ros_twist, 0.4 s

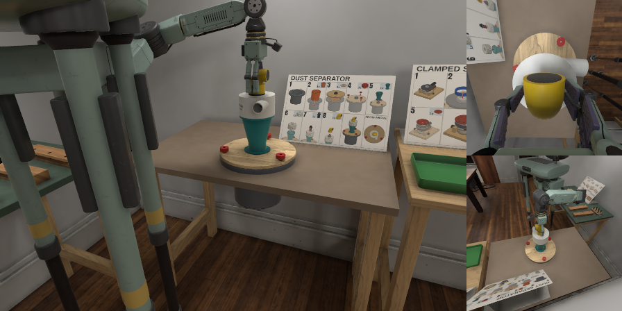R 442 -487 272, 1 0 -100, -85 53 -1, 73. Base. Camera -527 -283 437, 91 -10 -40, -13 -99 -5

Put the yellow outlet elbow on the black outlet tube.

twist: {linear: {x: -0.001, y: -0.002, z: 0.017}, angular: {x: 0.00, y: 0.00, z: 0.00}}
gripper: {position: 0.076}
cmd_vel: {linear: {x: 0.000, y: 0.000}, angular: {z: 0.000}}
